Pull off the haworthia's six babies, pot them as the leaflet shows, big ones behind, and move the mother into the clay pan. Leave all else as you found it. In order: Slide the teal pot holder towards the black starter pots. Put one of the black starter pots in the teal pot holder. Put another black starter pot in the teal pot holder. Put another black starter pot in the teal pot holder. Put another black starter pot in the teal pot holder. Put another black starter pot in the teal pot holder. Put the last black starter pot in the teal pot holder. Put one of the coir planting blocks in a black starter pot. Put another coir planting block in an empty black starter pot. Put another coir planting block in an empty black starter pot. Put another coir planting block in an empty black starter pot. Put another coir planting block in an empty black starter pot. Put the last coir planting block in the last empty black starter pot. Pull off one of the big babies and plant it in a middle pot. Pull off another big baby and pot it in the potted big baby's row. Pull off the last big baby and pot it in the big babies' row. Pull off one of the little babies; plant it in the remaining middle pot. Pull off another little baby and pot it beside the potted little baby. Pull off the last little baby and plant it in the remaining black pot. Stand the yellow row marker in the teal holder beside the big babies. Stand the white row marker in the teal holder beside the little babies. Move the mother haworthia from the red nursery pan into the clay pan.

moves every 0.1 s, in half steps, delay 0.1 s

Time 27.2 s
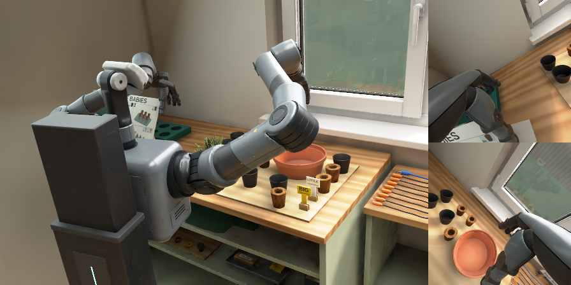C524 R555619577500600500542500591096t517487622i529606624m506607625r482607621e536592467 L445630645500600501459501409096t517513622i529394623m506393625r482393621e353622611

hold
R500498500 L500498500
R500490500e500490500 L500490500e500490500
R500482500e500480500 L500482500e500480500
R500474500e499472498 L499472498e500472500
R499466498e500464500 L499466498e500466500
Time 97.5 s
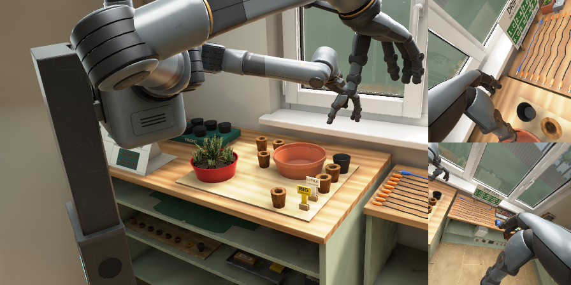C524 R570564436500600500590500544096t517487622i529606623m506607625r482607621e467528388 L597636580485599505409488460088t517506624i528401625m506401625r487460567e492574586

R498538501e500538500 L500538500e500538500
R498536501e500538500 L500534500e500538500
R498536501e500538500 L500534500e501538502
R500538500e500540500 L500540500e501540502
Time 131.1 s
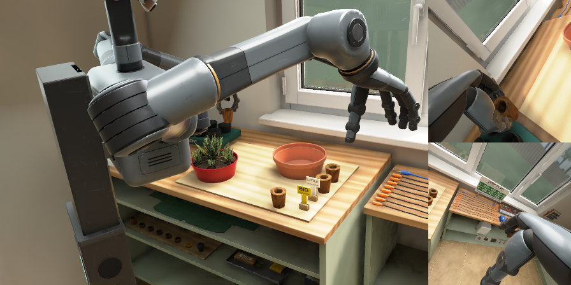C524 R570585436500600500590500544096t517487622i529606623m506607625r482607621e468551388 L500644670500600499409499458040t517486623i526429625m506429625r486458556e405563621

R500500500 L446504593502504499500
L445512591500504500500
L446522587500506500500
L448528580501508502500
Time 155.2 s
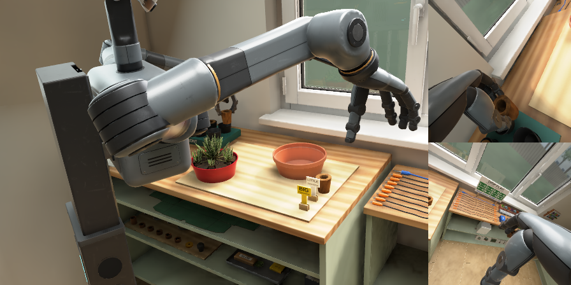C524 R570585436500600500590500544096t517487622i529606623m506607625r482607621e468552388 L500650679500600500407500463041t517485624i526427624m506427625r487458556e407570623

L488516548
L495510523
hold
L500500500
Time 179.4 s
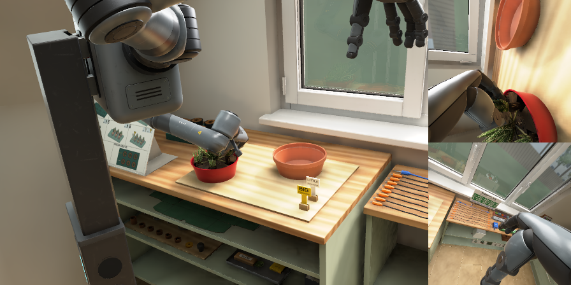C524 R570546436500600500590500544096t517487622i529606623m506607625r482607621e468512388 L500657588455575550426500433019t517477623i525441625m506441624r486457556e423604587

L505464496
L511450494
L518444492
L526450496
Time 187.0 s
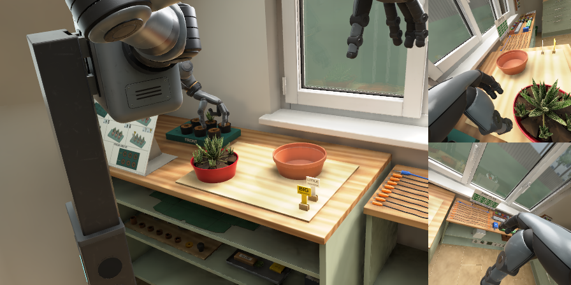C524 R569546435500600500590500544096t517487622i529606623m506607625r482607621e468512388 L487644623500595470400500500054t517489623i527418625m506418625r487460566e395546618

hold
hold
hold
L506512492499504498500t500497500i500503500m500503500
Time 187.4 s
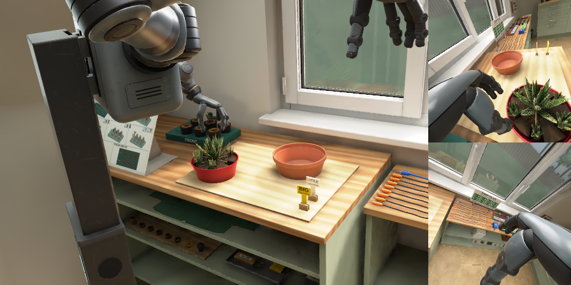C524 R570546436500600500590500544096t517487622i529606623m506607625r482607621e468512388 L486646620499594467400499502054t517489623i527418625m506418625r487460566e395549618

L510528486499508498500t500495500i500505500m500505500
L512538484500510500500t500495500m500506500
L512544484500512500500t500496500i500505500m500506500
L507548481500508500500t500496500i500505500m500506500
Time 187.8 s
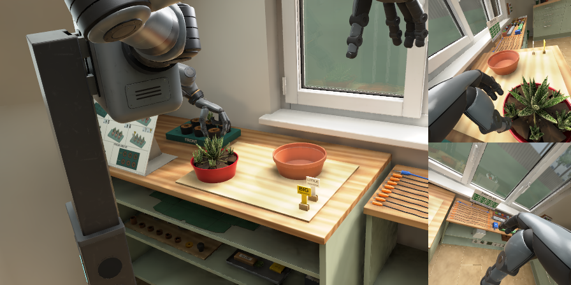C524 R569546436500600500590500544096t517487622i529606623m506607625r482607621e468512388 L488651618498594466400500507046t517485623i526422625m506423625r487460566e396555617

L501546483500504500500t500496500i500505500m500506500
L498536486t500496500i500505500m500506500
L497526490t500496500i500505500m500506500
L498512494t500496500i500505500m500506500
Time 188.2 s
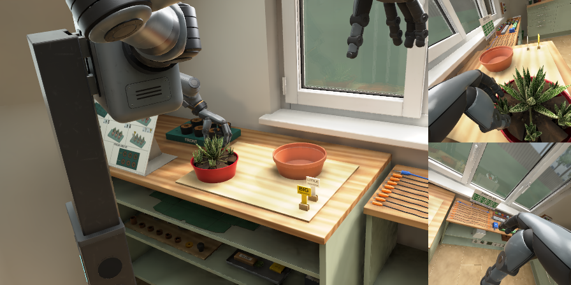C524 R570546436500600500590500544096t517487622i529606623m506607625r482607621e468512388 L489662614496594466401500511034t517480623i526429625m506431625r487460566e398565615

Lt500496500i500505500m500506500
Lt500496500i500499500m500506500
Lt500496500i500499500m500506500
Lt500496500m500506500
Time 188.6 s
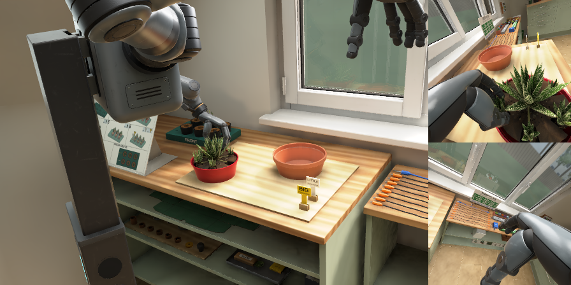C524 R570546436500600500590500544096t517487622i529606623m506607625r482607621e468512388 L489663613496594466401500511025t517476624i526431625m506438625r487460566e398565615

Lt500495500m500501499
Lt500497499i500503499m500504498
Lt501491498i500506499m500507497r500499498
Lt501486496i499508498m500510496r500500497
L500500500t501490498i500505499m500507497
Lr500500497
Lt500491498r500500497
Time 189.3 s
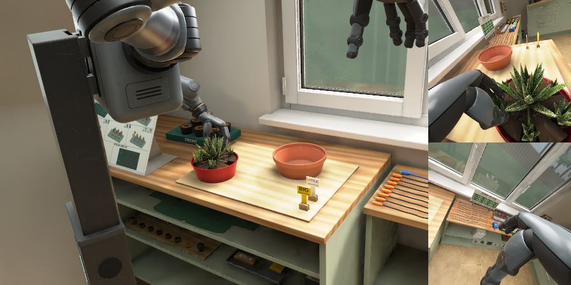C524 R570546436500600500590500544096t517487622i529606623m506607625r482607621e468512388 L489663613496594466401500511020t517473623i525432624m506440625r487460564e398565615

hold
Lr500500497
hold
L498498501
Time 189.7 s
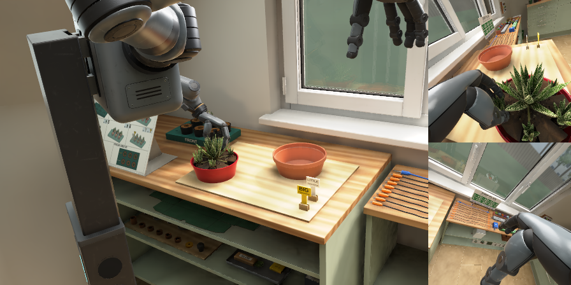C524 R570546436500600500590500544096t517487622i529606623m506607625r482607621e468512388 L489663613496594466401500511020t517473623i525432624m506440625r487460560e398565615

L498488501r500499498
L500476500
L503470501t500489497i500505499m500507497
L500472500t500487497m500508497r500499499
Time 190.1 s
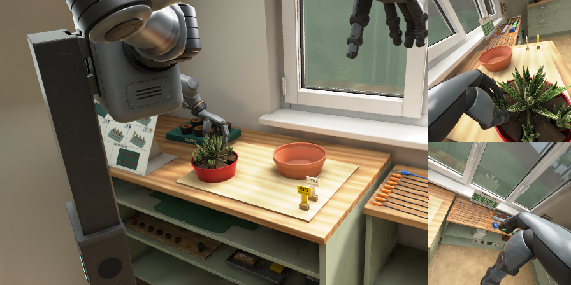C524 R570546436500600500590500544096t517487622i529606623m506607625r482607621e468512388 L489659614496594466401500511020t517473623i525432624m506440625r487459557e397562616

L500478500t500486496i500506498m500509496
Lr500499499
hold
hold
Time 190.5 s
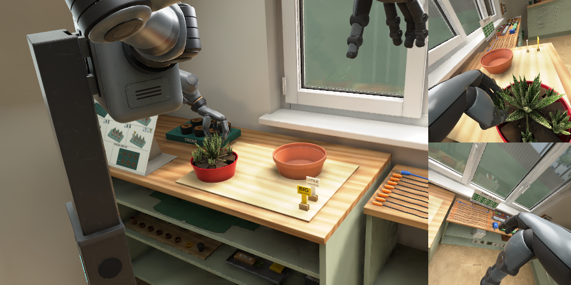C524 R570546436500600500590500544096t517487622i529606623m506607625r482607621e468512388 L489657614496594466401500511019t517472623i525433624m506440625r486458557e397560616

L500480500e500482506
L501460504e497466509
L502446512e497458509
L502440520
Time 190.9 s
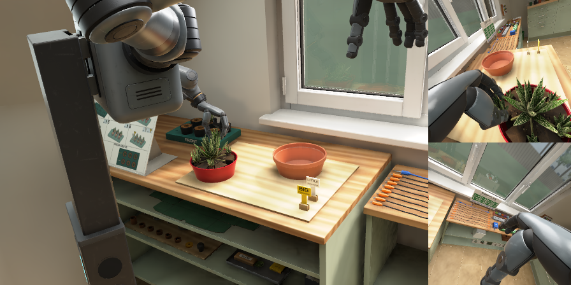C524 R570546436500600500590500544096t517487622i529606623m506607625r482607621e468512388 L489651615496594466401500511018t517472623i525434624m506439625r486458556e397556617

L503442537500496500500
L507454554500490500500
L510468577500480500500
L511478593501470502500
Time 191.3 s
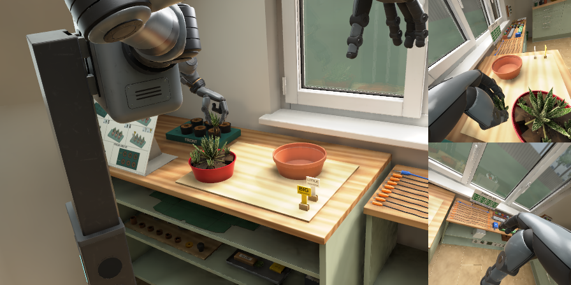C524 R569546435500600500590500544096t517487622i529606623m506607625r482607621e468512388 L491639627499594466400500502018t516472623i525434624m506440625r486458556e396548619

L505484595501464504500
L497490589501464504500
L489490583501464504500e508482506
L484492576502464506500
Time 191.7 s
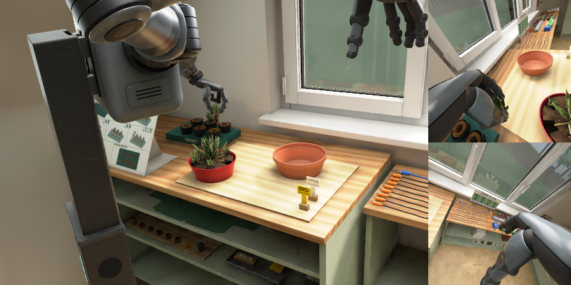C524 R570546436500600500590500544096t517487622i529606623m506607625r482607621e468512388 L491637645505594467402498479018t516472623i525434624m506440625r486458556e397547619

L484492574502464506500
L481492573500466506500
L479492572499464504500
L478492568501464502500
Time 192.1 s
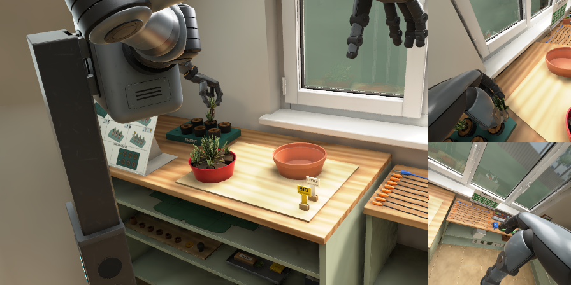C524 R570546436500600500590500544096t517487622i529606623m506607625r482607621e468512388 L486634663511595469414493450018t516472623i525434624m506440625r486458556e399542620

L476494564503464501500
L476494564502464499500
L476494562502464499500
L476496562501464497500
